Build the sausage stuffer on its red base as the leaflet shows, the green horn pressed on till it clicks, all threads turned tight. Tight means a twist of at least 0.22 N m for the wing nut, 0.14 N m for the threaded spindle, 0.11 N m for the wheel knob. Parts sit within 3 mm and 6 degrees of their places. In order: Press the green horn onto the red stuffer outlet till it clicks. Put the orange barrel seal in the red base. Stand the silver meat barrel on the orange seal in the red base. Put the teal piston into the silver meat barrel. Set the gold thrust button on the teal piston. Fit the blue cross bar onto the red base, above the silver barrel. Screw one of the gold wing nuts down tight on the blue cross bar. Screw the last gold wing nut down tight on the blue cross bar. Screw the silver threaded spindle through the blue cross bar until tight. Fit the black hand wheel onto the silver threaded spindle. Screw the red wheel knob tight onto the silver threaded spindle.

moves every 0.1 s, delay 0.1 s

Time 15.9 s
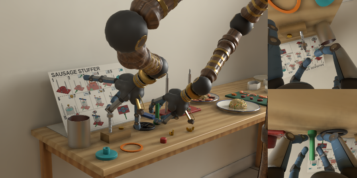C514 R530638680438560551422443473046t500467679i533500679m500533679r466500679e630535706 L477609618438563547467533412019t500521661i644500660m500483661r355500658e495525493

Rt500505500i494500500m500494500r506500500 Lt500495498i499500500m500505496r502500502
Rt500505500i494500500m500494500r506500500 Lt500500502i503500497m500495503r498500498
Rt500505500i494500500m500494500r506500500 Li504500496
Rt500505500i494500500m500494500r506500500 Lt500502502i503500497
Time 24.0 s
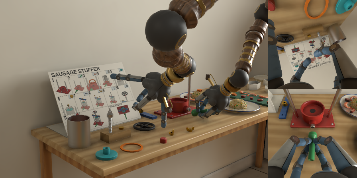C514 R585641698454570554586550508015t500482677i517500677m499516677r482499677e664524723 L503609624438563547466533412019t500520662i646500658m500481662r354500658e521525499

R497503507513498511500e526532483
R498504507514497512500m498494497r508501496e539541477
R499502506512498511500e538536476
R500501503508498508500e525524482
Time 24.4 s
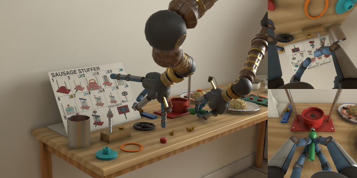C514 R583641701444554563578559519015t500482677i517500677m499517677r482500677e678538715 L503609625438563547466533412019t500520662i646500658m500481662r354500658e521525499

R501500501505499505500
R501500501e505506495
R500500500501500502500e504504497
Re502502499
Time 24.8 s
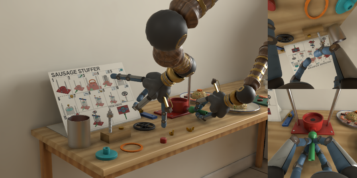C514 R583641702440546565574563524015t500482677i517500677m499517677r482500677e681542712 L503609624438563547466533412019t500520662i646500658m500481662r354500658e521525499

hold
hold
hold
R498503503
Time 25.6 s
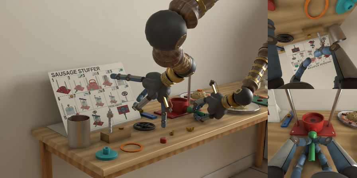C514 R580643705440545566574563524015t500483677i516500677m500517678r482501678e679542711 L503609624438563547466533412019t500520662i646500658m500481662r354500658e521525499

Rt500505497i492498496m499492496r509501495
hold
hold
Rt500511494i484498491m499483491r518500490
R500500501t500519488i473498482m499472482r528500481
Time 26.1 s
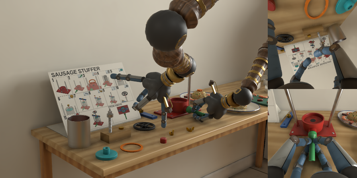C514 R580643705440545566574563524015t500483677i516500677m500517678r482501678e679542711 L503609624438563547466533412019t500520662i646500658m500481662r354500658e521525499

R498500503t500521486i470499479m499470479r531500478
R496500505500499500500
R495501507t500520487
R494501509500500500500
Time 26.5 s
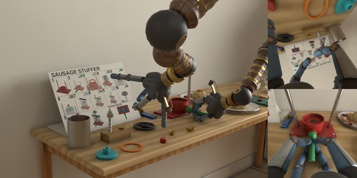C514 R580643705439545566573563525012t500484676i516501676m499516677r483500677e679542711 L503609624438563547466533412019t500520662i646500658m500481662r354500658e521525499

R492501511t500519488i470499479m501469478
R490502513
R491502513
hold
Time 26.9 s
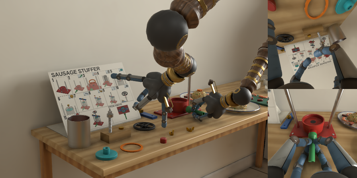C514 R579643706439544566573564524012t500484675i516502676m499516677r483501676e679542711 L504609624438563547466533412019t500520662i646500658m500481662r354500658e521525499

hold
R496502507t500514492i477498486m501476484r523499485
R500500502t500508496i484498492m501483490r516499491
R500500501t500505498i488498494m500488493r511499494
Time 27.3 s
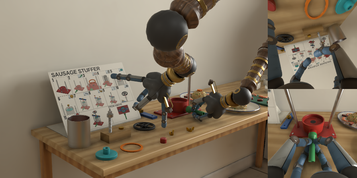C514 R579643705440544566573564524013t500484676i516502676m500516677r483500676e679542711 L503609624438563547466533412019t500520662i646500658m500481662r354500658e521525499

Rt500503499i491498496m500491495r508500496
R501500500t500502499i494499497m500494496r505500497
R502500499t500501499i496499498m500495497r504500498
Rt500501500i497499499m500496498r503500499
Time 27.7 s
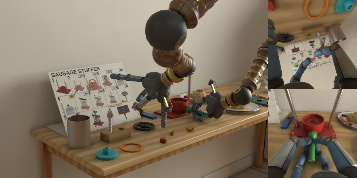C514 R579643705439544566573563525015t500482677i517501677m500517677r482500677e679542711 L503609625438563547466533412019t500520662i646500658m500481662r354500658e521525499

R501500499t500501500i497500499m500498499r502500499
Rt500501500i498500499
Rm500499500r501500500
Rt500504498i493500497m500494497r506501497
Rt500515491i477500486m500478486r522501486
Rt500527482i462500471m500462471r538500471
Rt500533474i454500459m500454459r546500459
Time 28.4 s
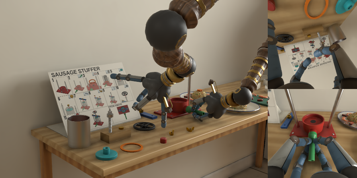C514 R579643705439544566573563525013t500484676i516501676m500516677r483500677e679542711 L503609624438563547466533412019t500520662i646500658m500481662r354500658e521525499

Rt500532475i455499460r545500460
R500500501t500531476
R497501504
R495501507t500530477
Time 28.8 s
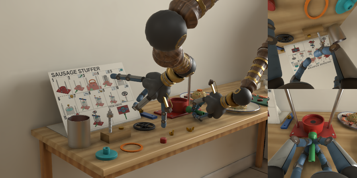C514 R579642705439544566573564525011t500485675i515502676m499516677r483500676e679542711 L503609624438563547466533412019t500520662i646500658m500481662r354500658e521525499

R493501510
R491501513
R489501515
R489501515
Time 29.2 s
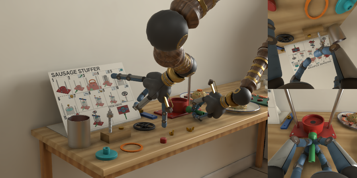C514 R579642706440544567573564524011t500486675i515503675m499516677r483501676e678542711 L504609624438563547466533412019t500520662i646500658m500481662r354500658e521525499

hold
hold
R496501507t500524483i461497469m502458466r540499467
R501500501t500519488i467497477m502464474r534499475e505499501
R501500500t500514491i474497483m501471481r527499482
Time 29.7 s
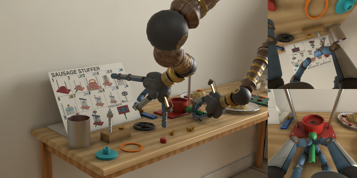C514 R579642705440544567573563525011t500486675i515503675m499517677r483501677e679542711 L503609624438563547466533412019t500520662i646500658m500481662r354500658e521525499

R500500500t500510495i481497489m501479487r519499488
R501500499t500504498i489498495m501487493r511500494
R502499497t500502499i493498497m500492496r507500497
Rt500501499i495499498m500495497r505500498
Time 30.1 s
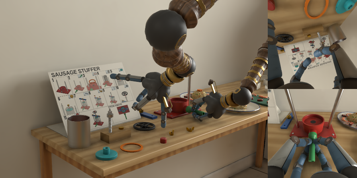C514 R579642705440544566573563525013t500484676i516502677m500517678r482500677e679542711 L503609625438563547466533412019t500520662i646500658m500481662r354500658e521525499

Rt500501500i496499498m500496498r503500498
Rt500501500i497499499m500497498r502500498
R502500498t500501500i498499499r502500499
Rt500504498i494499497m499493496r506500497
Rt500515490i477499485m499477485r522501486
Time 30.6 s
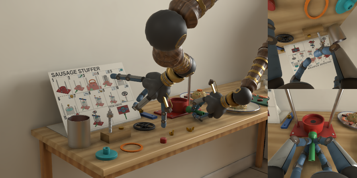C514 R580642705439545566573563525016t500482677i517501678m500518678r481500678e680542711 L503609624438563547466533412019t500520662i646500658m500481662r354500658e521525499

Rt500527480i461500469m499462470r538501470
Rt500533474i454499459m500454460r545501460
R502499498t500531476
R500499500
R498500502
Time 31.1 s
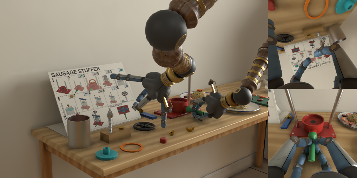C514 R579642705439544566573563525011t500485675i515502676m499516677r483500677e679542711 L503609624438563547466533412019t500520662i646500658m500481662r354500658e521525499

R496500505r545500461
R494500507
R492500510
R490500513t500528478i456497461m502454458r545499460
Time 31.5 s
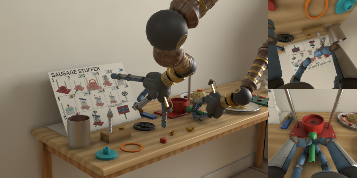C514 R579642705440544567573563525011t500486674i514503675m498517677r483501677e679542711 L504609624438563547466533412019t500520662i646500658m500481662r354500658e521525499

R488500515
R487501517
R487501517
R487501517t500527480i457496463m502453459
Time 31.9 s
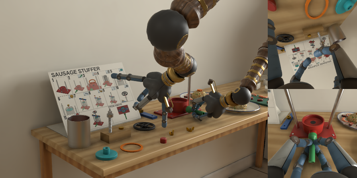C514 R579642706440544567574563524010t500487673i514504674m498517677r482501677e679542711 L504609624438563547466533412019t500520662i646500658m500481662r354500658e521525499

hold
hold
R495501507t500522484i463496470m503457465r541498467
R501500500t500517489i469495478m503463473r535498475
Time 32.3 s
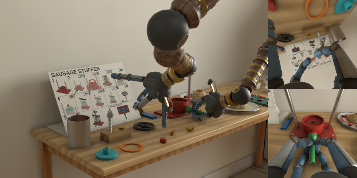C514 R579642706440544567574563524010t500488674i514504675m498518677r482501677e678542711 L504609624438563547466533412019t500520662i646500658m500481662r354500658e521525499

R502499499t500513492i475496484m502470480r528499481
R501499499t500508496i482496490m502478487r520499488
R501499498t500503499i490497495m501487493r512500494
R502499497t500501500i494497497m501491495r507500496
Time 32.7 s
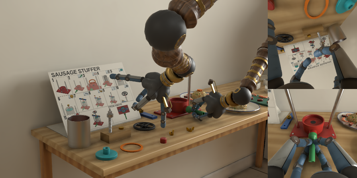C514 R579642705440544566573563525013t500486675i515503676m499518678r482500677e679542711 L503609625438563547466532412019t500520662i646500658m500481662r354500658e521525499

R502499497t500500501i496498498m501494496r505500497
R502499497t500499500i497498499m500495497r504500498
Ri498498499m500496498r503500498
Ri499498500m500497499r502500499
Rm500498499r501500499
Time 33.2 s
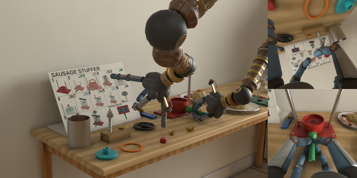C514 R580642705439545566573563525016t500483677i516502677m499518678r481500678e679542711 L503609625438563547466533412019t500520662i646500658m500481662r354500658e521525499

Ri499500500m500499500r501500500
Rt500500501i500500499m500500499r499500500
Rt500499500i501500499m500501499
Rt500498500i501500499m500502499r498500500
Rt500497500i502500500m500502500r497500500
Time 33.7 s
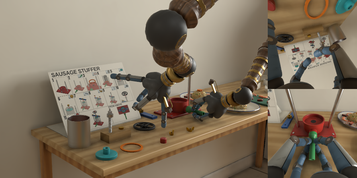C514 R580642704439545566573563525019t500482677i518502677m499521678r480500678e679542711 L503609624438563547466533412019t500520662i646500658m500481662r354500658e521525499

Rt500493500i506500500m500507500r494500500
Rt500487501i513499501m500512500r489500500
Rt500489502r490500501
Rt500492502i509498502r492500501
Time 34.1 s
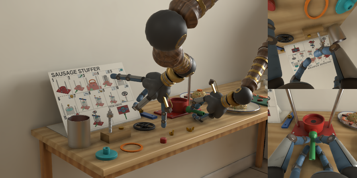C514 R580642704439545566573563525038t500470678i528501678m500528677r471500678e679542711 L503609624438563547466533412019t500520662i646500658m500481662r354500658e521525499

Ri505499501m500506502
Rm500506502r496501501
R502499499499500500500t500499500m500506502r496501501
R504489497497500497500m499506502r496501501
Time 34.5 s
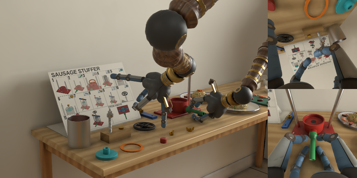C514 R580641704440545565574563524045t500467679i533500679m501532678r468499679e680541712 L503609624438563547466533412019t500520662i646500658m500481662r354500658e521525499

R507479494494500494500m499505502r496501501
R508472493492500492500m499500500r499500500
R509471493491500492500m500498499r501500499e510478520
R507476494493500494500e509482515
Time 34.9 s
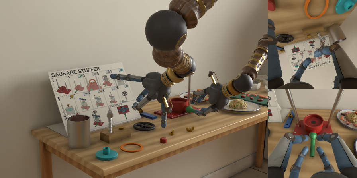C514 R583631701445559560580557517049t500467679i533500679m500535679r465500679e683532720 L503609625438563547466533412019t500520662i646500658m500481662r354500658e521525499

R505483495495500496500r501500500
R503489497497500497500
R502494498
hold
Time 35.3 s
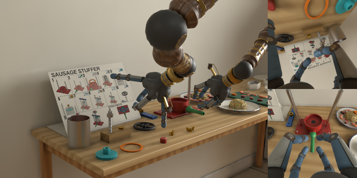C514 R584626699448564556583554515048t500467679i533500679m500534679r466500679e684528723 L503609625438563547466533412019t500520662i646500658m500481662r354500658e521525499

R502498500500500500500
hold
hold
hold
R511496508493506507500 L499510490497500495500
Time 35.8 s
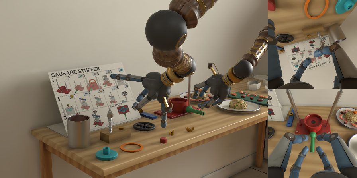C514 R584626699448564556583554515048t500467679i533500679m500534679r466500679e685528723 L503609625438563547466533412019t500520662i646500658m500481662r354500658e521525499

R521493516486512515500 L496522479493500490500
R528491520482516519500 L493531471488500484500
R530490521481517519500e565498493 L492536467485499479500
R528490521484517516500e559499489 L492533469484499477500
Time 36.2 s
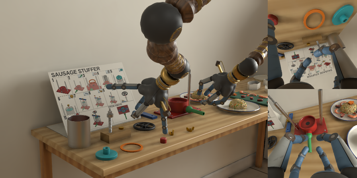C514 R593623706444564553569571487048t500467679i533500679m500534679r466500679e709527722 L501621615451579537472526408019t500520662i646500657m500481662r354500658e513514500

R525491519487517513500 L493527474484499478500
R523492518488517512500 L493523478485499479500
R522492517489517511500 L493522480486499480500
R523492517490517510500 L493519482487499481500e479482533
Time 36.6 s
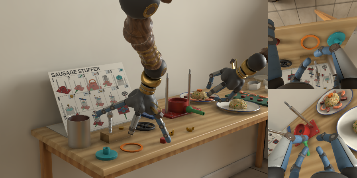C514 R604619714445564554546577456048t500467679i533500679m500534679r466500679e728527715 L498634602478596517480512403019t500520662i646500657m500481662r354500658e499499513

R525491518490519510500 L496515486489499485500e492499519
R527490519490521512500 L499510490492500489500e500510510
R529489520491522513500 L500506493495500493500e503511504
R529489521491522513500 L499503496497500496500e504511501
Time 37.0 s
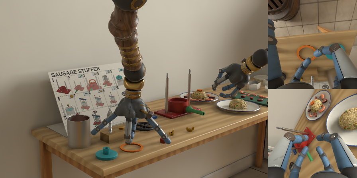C514 R615615723452564560516574434048t500467679i533500679m500534679r466500679e743529704 L497641597497600502482502402019t500520662i646500657m500481662r354500658e498501517

R528490521491522513500 L500502498e504510499
R527491521491522513500 L500501499499500500500e505509497
R525491519492520512500 Le503506498
R522492516494517511500e512497490
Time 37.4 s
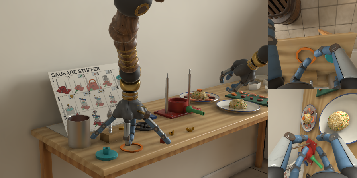C514 R627611732460564566478563426048t500467679i533500679m500534679r466500679e755532691 L497641596500600500482500402019t500520662i646500657m500481662r354500658e500504516

R513495510497510507500e504494503
R505498504e499497504
Re498501501
hold
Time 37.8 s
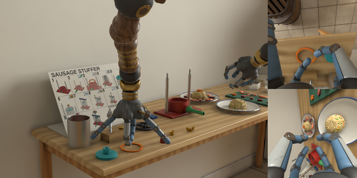C514 R632609736463563568464557427048t500467679i533500679m500534679r466500679e756530691 L497642596500600500482500402019t500520662i646500657m500481662r354500658e500504516

hold
hold
hold
R500500499 L502499499
hold
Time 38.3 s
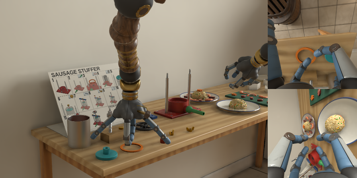C514 R632609736463563568464558427048t500467679i533500679m500534679r466500679e756530691 L497642596500600500482500402019t500520662i646500657m500481662r354500658e500504516

hold
R501499499
hold
L500504500e503507501
L500515500e511521498
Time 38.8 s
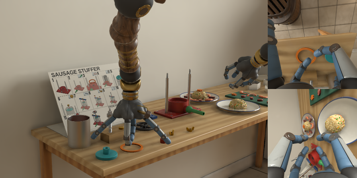C514 R632609735463563568464558427048t500467679i533500679m500534679r466500679e756530691 L497642596500600500482500402019t500520662i646500657m500481662r354500658e500505515

L500521499e514527498
L500517499e509519501
L500511500500500500500
L500506500
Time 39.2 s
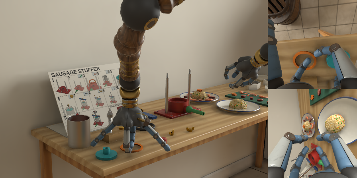C514 R632609735463563568464558427048t500467679i533500679m500534679r466500679e756530691 L497650595500600500482500402019t500520662i646500657m500481662r354500658e504513515

L500503500
hold
hold
hold
Lt500495500m500504500
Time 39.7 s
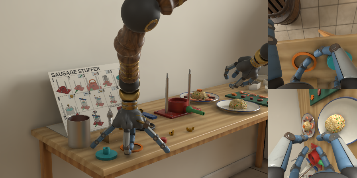C514 R632609735463563568464558427048t500467679i533500679m500534679r466500679e756530691 L496651596500600500482500402019t500520662i646500657m500481662r354500658e504514516

hold
Lt500495500m500505500
Lt500495500m500505500
Lt500495500m500505500
